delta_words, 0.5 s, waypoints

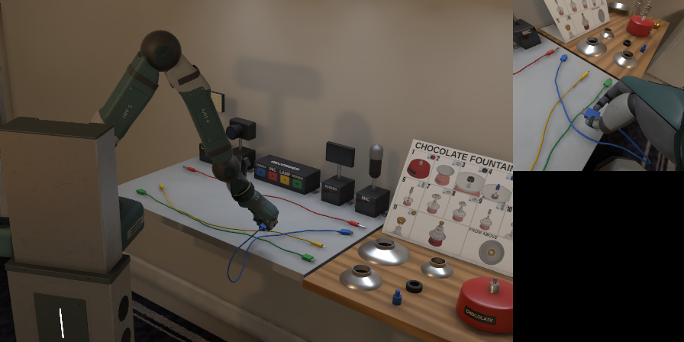R 32 868 1773, 0 85 52, 86 27 -44, 8, tips 16 30 124, 15 61 126, 7 45 63. Base. Camera 946, 0 37 93, 100 -1 0

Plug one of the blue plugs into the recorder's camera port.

R right 3 up 1 away 110 ccw 11 close 8t501516495i502485495 B500500500
